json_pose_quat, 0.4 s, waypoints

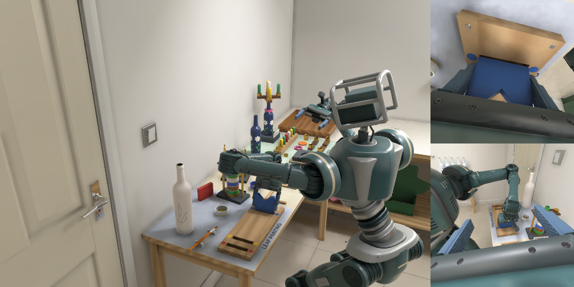R 389 -70 1092, -32 93 -16, 91 35 23, 110. L 311 242 789, -23 39 -89, -87 -49 1, 90. Base. Camera -861 1162 1708, 80 -46 -38, -52 -86 -4
{"right": {"position": [0.389, -0.070, 1.092], "rotation": [0.478, -0.367, -0.668, -0.437], "gripper": 0.110}, "left": {"position": [0.311, 0.242, 0.789], "rotation": [0.114, -0.840, 0.491, 0.201], "gripper": 0.090}, "base": [0.000, 0.000, 0.000]}

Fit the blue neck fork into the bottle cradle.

{"right": {"position": [0.388, -0.070, 1.092]}, "left": {"position": [0.311, 0.242, 0.780], "gripper": 0.080}}
